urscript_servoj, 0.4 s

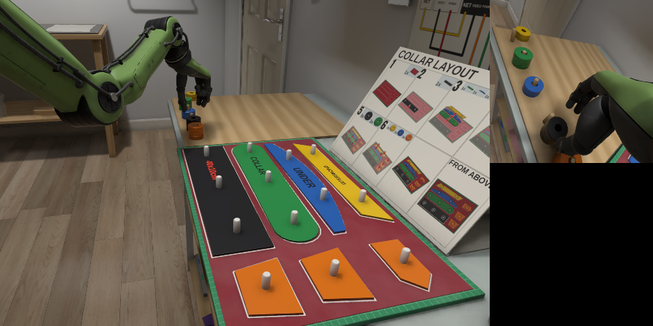R joints 35 15 76 -77 20, 660 -310 86, 0 0 -100, 91 -42 0, 48, tips 15 15 124, 24 78 125, 6 78 126, -10 40 66. Torso joints 712. Base. Camera -251 -634 397, 88 17 -45, 20 -98 3
servoj([0.6187, 0.2544, 1.3219, -1.3389, 0.3507])
rq_move(127)
set_thumb([0.015, 0.015, 0.124])
set_index([0.024, 0.078, 0.125])
set_middle([0.006, 0.078, 0.126])
set_ring([-0.010, 0.040, 0.066])
set_torso([0.712])
set_base([0.000, 0.000, 0.0000])

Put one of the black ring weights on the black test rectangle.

servoj([0.6032, 0.2449, 1.2544, -1.2529, 0.3422])
set_middle([0.006, 0.079, 0.125])
set_base([0.000, 0.000, 0.0001])
